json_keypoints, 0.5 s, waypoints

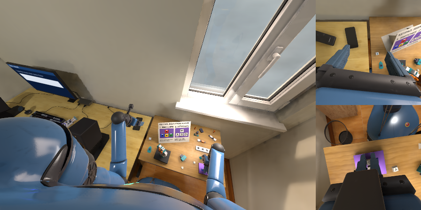R 336 -288 797, -45 2 -89, -4 100 4, 14. L 467 291 1039, 51 -11 -85, -21 -98 -1, 94. Base. Camera 106 21 1710, 63 18 -76, 28 -96 0
{"right": {"points": [390.1, -290.2, 903.9, 336.4, -304.8, 796.3, 335.2, -270.8, 797.7]}, "left": {"points": [405.3, 304.1, 1140.9, 454.8, 235.5, 1038.4, 479.1, 346.9, 1039.0]}, "base": [0.0, 0.0, 0.000]}

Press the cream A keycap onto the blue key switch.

{"right": {"points": [390.6, -290.1, 910.4, 337.0, -312.2, 802.5, 335.2, -263.2, 804.5]}, "left": {"points": [404.9, 304.3, 1141.0, 454.5, 235.7, 1038.6, 478.7, 347.1, 1039.2]}, "base": [-0.1, 0.0, 0.000]}
